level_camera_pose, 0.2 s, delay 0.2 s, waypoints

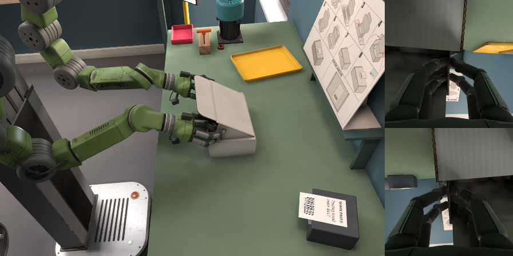R 31 705 654, 93 35 3, -1 -5 100, 0, tips 18 -7 146, 18 6 146, -18 7 146, -18 -6 146. L 21 703 860, 93 36 6, -9 5 100, 0, tips 18 6 146, 18 -7 146, -18 -6 147, -18 7 146. Base. Camera 1633, -6 72 69, 100 8 0
R508676414593535503499495600000t500500500i500500500m500500500r500500500 L505676465593536506491505600000t500500500i500500500m500500500r500500500 B500500500

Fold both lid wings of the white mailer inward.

R507677413595531503498495600001t500517491i500477487m500478488r500522487 L505677465595531506492505600000t500484492i500521489m500526485r500477487
